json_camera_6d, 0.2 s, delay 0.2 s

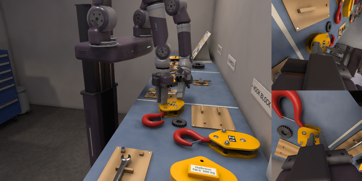R 119 46 895, 2 95 32, -53 -26 81, 20. L 209 29 937, -24 85 -47, -50 -52 -69, 0. Base. Camera 1301, -2 -94 -34
{"right": {"position": [0.119, 0.046, 0.895], "rotation": [-0.849, 0.189, -0.493, -0.527, -0.264, 0.808], "gripper": 0.020}, "left": {"position": [0.209, 0.029, 0.937], "rotation": [0.830, -0.072, -0.553, -0.503, -0.523, -0.688], "gripper": 0.000}, "base": [0.000, 0.000, 0.000]}

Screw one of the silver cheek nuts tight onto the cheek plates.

{"right": {"position": [0.118, 0.046, 0.895], "rotation": [-0.140, 0.329, -0.934, -0.990, -0.021, 0.141], "gripper": 0.020}, "left": {"position": [0.208, 0.031, 0.938], "rotation": [0.830, -0.071, -0.553, -0.504, -0.520, -0.690], "gripper": 0.000}, "base": [0.000, 0.000, 0.000]}
